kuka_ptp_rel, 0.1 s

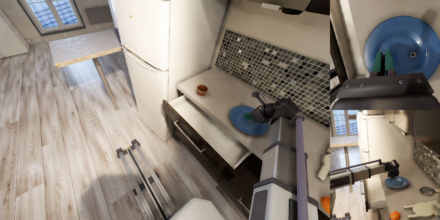R joints -22 112 112 28 -79 109, 631 322 962, 0 50 -87, 100 0 0, 6. Torso joints 650. Base. Camera -1 233 1527, 37 53 -76, 82 -57 0

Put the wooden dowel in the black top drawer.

PTP_REL {A1 -0.64, A2 -4.1, A3 -4.1, A4 -0.06, A5 0.33, A6 0.56}
GRIP(0.1)
